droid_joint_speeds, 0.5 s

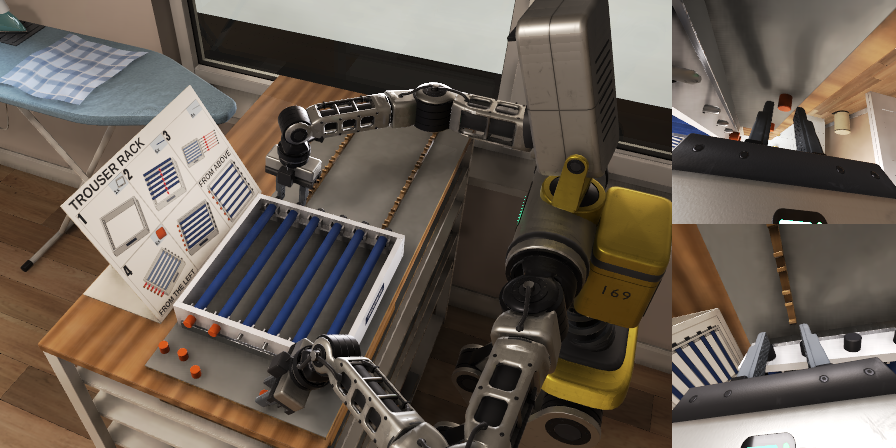R joints 89 6 -89 45 85 -86 -51, 607 -72 56, 11 0 -99, -99 1 -11, 42. L joints 72 90 -85 125 52 -53 54, 438 379 40, 61 6 -79, -9 100 0, 28. Torso joints 381. Base. Camera 67 906 1063, 29 -65 -70, -92 -39 -2

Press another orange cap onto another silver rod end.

[0.00, 0.00, 0.00, 0.00, 0.00, 0.00, 0.00, 0.62, -0.03, -0.04, -0.02, -0.04, -0.06, 0.04, 0.03, 1.00, 0.000, 0.000, 0.000, 0.000]
